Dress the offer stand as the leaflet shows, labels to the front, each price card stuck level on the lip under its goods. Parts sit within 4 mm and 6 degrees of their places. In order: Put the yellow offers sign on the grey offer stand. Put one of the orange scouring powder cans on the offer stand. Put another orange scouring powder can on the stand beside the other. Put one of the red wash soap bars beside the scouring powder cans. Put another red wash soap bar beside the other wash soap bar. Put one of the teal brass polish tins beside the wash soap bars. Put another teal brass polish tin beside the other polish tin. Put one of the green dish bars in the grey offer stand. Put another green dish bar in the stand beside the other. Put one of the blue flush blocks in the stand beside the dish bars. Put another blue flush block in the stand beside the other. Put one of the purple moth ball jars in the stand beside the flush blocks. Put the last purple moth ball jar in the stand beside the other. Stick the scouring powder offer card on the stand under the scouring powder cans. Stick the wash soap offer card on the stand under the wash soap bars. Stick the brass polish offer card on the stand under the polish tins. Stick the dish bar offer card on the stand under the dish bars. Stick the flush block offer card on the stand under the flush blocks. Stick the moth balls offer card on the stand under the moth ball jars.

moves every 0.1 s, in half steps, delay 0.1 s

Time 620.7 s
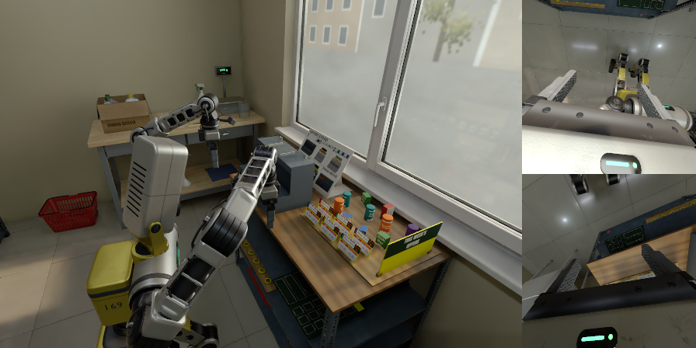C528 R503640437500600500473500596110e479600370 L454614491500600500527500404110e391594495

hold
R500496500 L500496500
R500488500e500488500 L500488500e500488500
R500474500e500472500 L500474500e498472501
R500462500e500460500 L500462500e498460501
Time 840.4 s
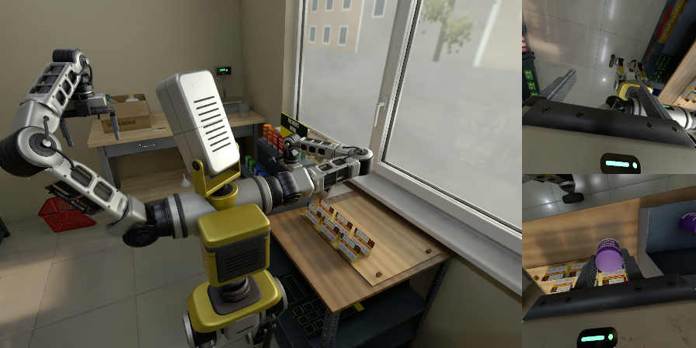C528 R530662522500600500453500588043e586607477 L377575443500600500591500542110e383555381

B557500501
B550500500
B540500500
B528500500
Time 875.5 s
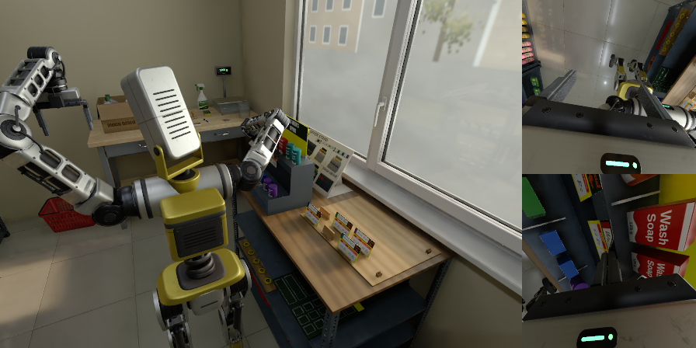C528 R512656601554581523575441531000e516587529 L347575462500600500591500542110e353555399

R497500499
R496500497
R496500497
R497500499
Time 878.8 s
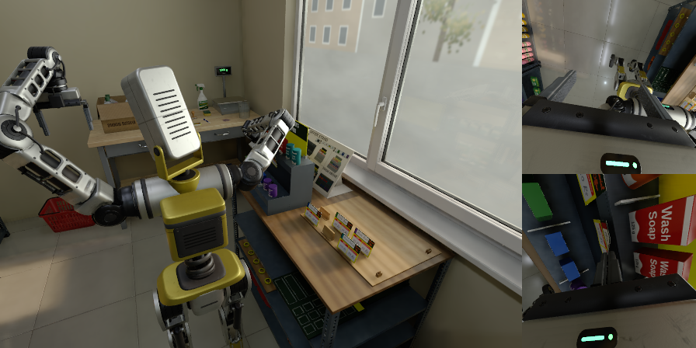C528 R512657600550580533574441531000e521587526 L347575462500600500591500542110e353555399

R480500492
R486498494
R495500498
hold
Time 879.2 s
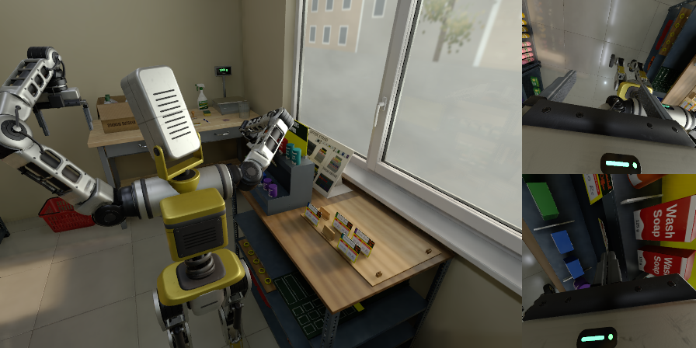C528 R509657599550580533574441531000e520586526 L347575462500600500591500542110e353555399

hold
R503500501508494503500
R505500502519488506500
R508498503524482508500
R507498505525480510500
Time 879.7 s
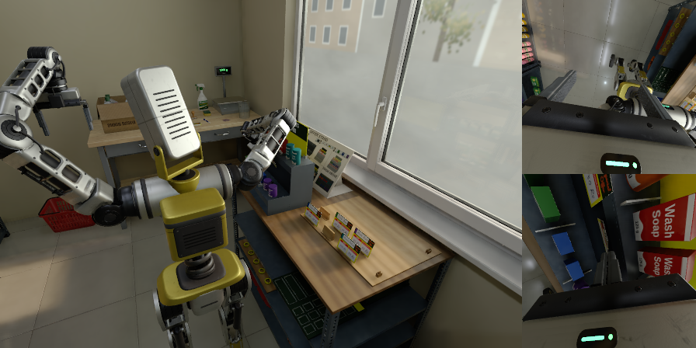C528 R509657599547579540574441531000e524586524 L346575462500600500591500542110e353555399

R507500505518486509500
R507500505511492504500
R509500505505496502500
R511500504
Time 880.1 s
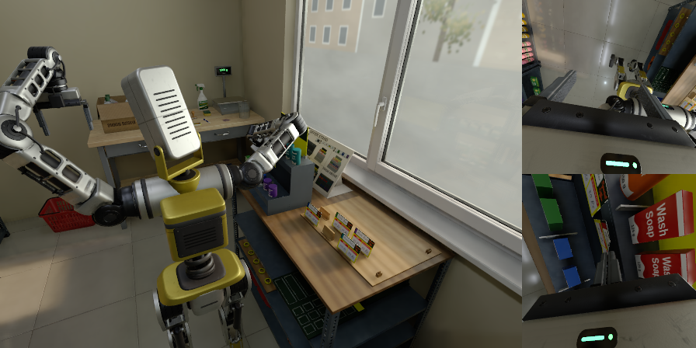C528 R511657600537575555574440531000e533588519 L347575462500600500591500542110e353555399

R511500504
R511500504
R511500504
hold
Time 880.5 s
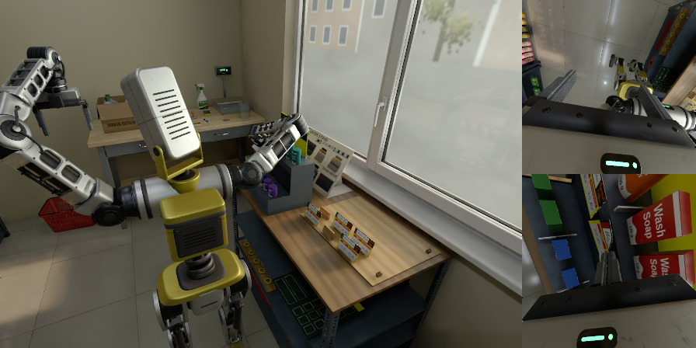C528 R512656601536575556575441531000e534589518 L346575462500600500591500542110e353555399

hold
R505502502
R503502501
R497502499
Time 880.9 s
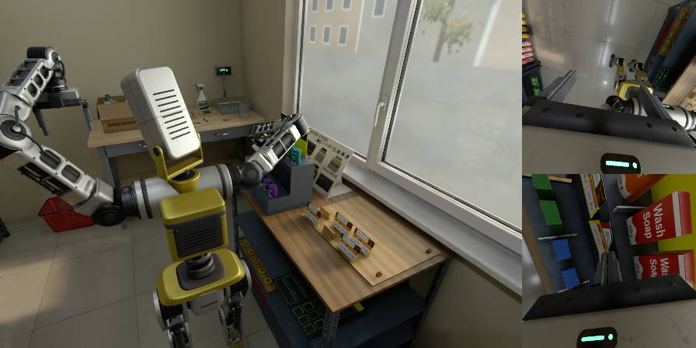C528 R512656601535575556575442531000e534589518 L346575462500600500591500542110e353555399

R495502498
hold
hold
hold
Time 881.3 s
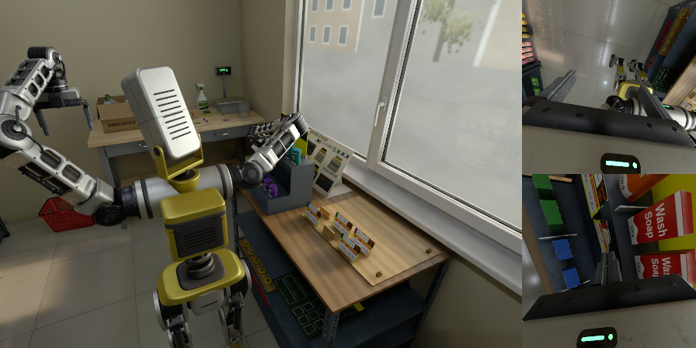C528 R511657601536575556575441531000e534589518 L347575462500600500591500542110e353555400

R488500495
R479500490
hold
R495500498
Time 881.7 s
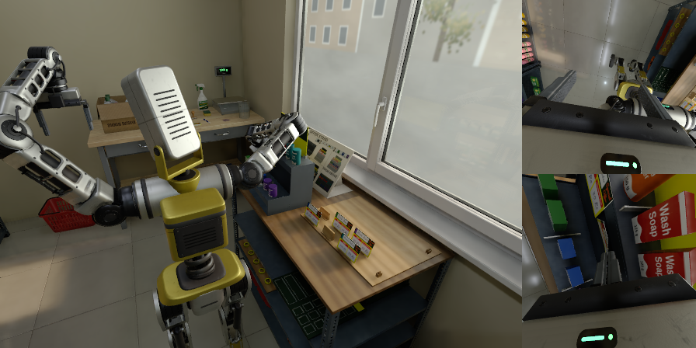C528 R508657599536574556574441531000e532588519 L347575462500600500591500542110e353555399

R500500500
hold
R500500500499500498500
R497500499491506495500
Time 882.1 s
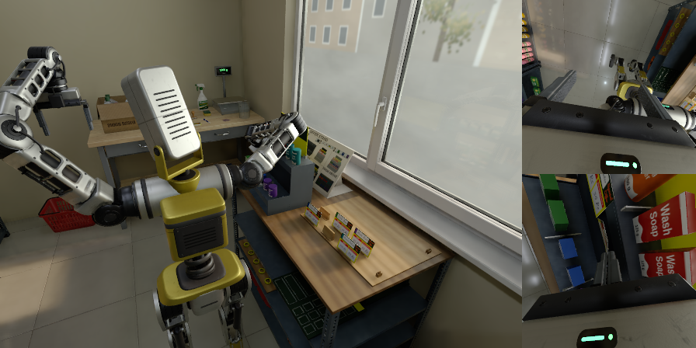C528 R508657599537575556574441531000e532588519 L347575462500600500591500542110e353555399

R492500497481514494500
R487500495475520490500
R484500495471522487500
R486500494472522489500
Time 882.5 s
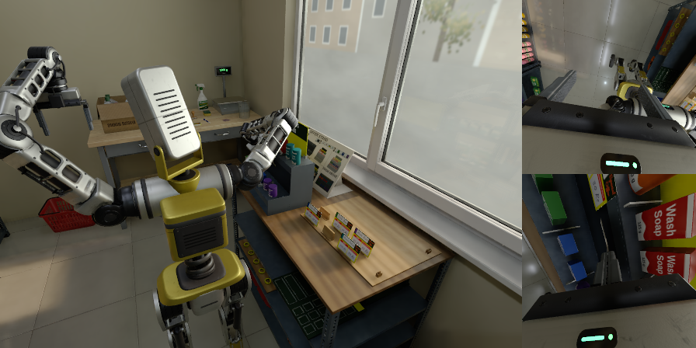C528 R506657599547579540574440531000e524585523 L347575462500600500591500542110e353555399

R488500493476518492500
R491500495487510495500
hold
R500498500500500500500
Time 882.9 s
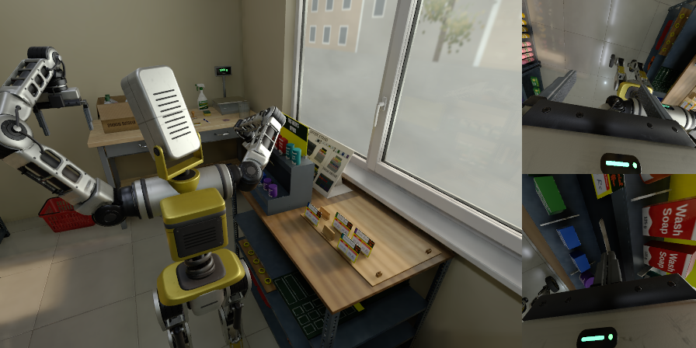C528 R504657598554581523574441531000e512585529 L347575462500600500591500542110e353555399

hold
R503500501
R513502505
R523502506
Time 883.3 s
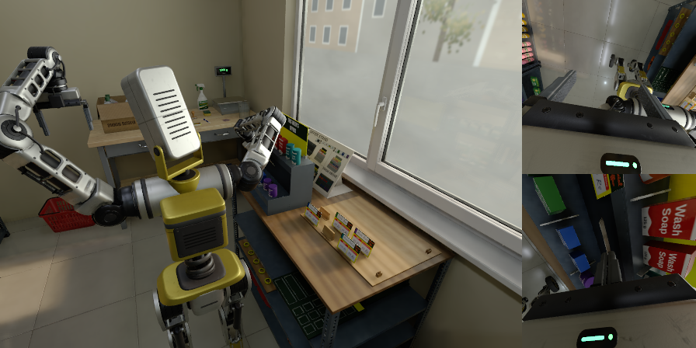C528 R504657598554581523574441531000e512585529 L347575462500600500591500542110e353555399

R527500509
R527500509
R521500507
R514500506
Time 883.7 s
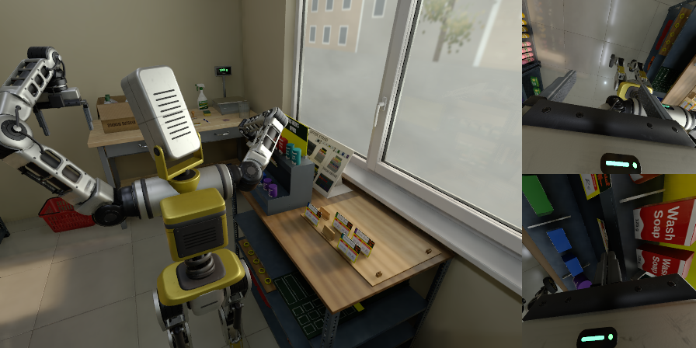C528 R510657599554581523574441531000e514586529 L347575462500600500591500542110e353555399

R509500505
R511502504
R511500504e509508500
R508500503
